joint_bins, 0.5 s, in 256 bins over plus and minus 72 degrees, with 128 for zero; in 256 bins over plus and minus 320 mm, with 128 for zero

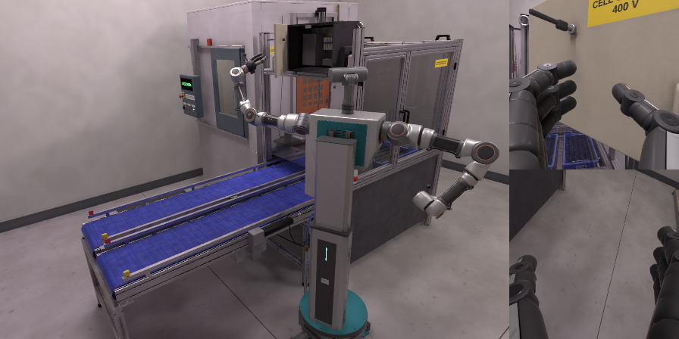R joints -38 87 -75 121 -79 -91 -139, 161 -466 1047, 86 -18 -47, -3 -95 31, 126, tips 0 -75 145, 23 74 147, 0 74 147, -23 74 147. L joints 47 83 14 55 -34 71 -141, 395 716 1788, 77 -49 42, -54 -84 0, 39, tips 0 29 144, 23 -27 146, 0 -27 146, -23 -27 146. Torso joints 925. Base. Camera -1693 -535 1929, 78 51 -37, 53 -85 -4

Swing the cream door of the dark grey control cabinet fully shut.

128 128 128 128 128 128 128 255 128 128 128 128 128 128 128 128 128 128 128 128 90 155 99 139 205 110 87 80 128 128 128 128 128 128 128 128 128 128 128 128 128 128 128 128
